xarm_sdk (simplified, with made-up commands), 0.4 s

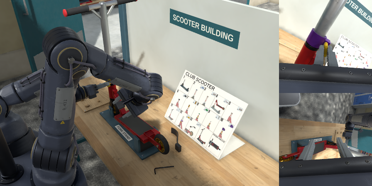R 369 -179 1107, 1 71 -71, 0 71 71, 54. L 602 176 975, 96 -26 0, -23 -86 45, 8. Base. Camera -204 -821 1723, 61 58 -54, 66 -75 -5
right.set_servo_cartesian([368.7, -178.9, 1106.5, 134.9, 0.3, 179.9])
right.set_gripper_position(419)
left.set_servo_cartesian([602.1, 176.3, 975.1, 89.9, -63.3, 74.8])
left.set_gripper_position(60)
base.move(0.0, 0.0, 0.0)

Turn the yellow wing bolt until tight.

right.set_servo_cartesian([368.7, -179.0, 1106.5, 134.9, 0.3, 179.9])
left.set_servo_cartesian([602.1, 175.1, 974.6, 90.9, -62.8, 74.0])
left.set_gripper_position(338)
base.move(-0.1, -0.1, 0.0)
